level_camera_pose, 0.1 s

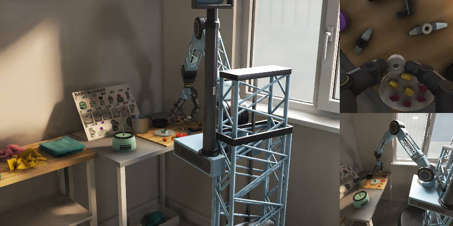R 116 685 2435, 0 100 0, -97 1 -24, 26, tips 0 -26 176, 30 108 169, 0 23 178, -30 108 169. Base. Camera 776, 0 27 96, 100 0 0
R529671859500600500403501476026t500500500i500500500m500500500r500500500 B500500500

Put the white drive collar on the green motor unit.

R518667848501600500403501476011t500504499i500497502m500495499r500497502
